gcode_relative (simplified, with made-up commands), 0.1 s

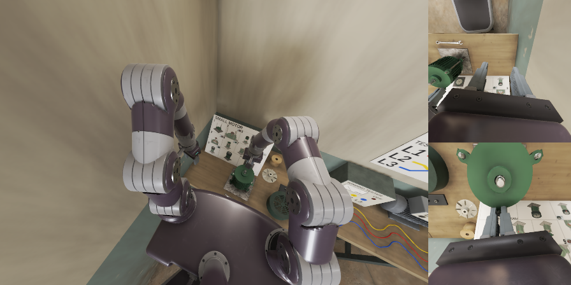R 427 -19 191, 0 0 -100, -9 100 0, 9. L 284 265 298, 0 0 -100, 28 96 0, 50. Base. Camera 8 29 948, 52 21 -83, 38 -92 0

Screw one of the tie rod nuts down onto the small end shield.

T1 G91 G1 X0.0 Y0.0 Z0.0 A0.0 B0.0 C-12.5 S8.1
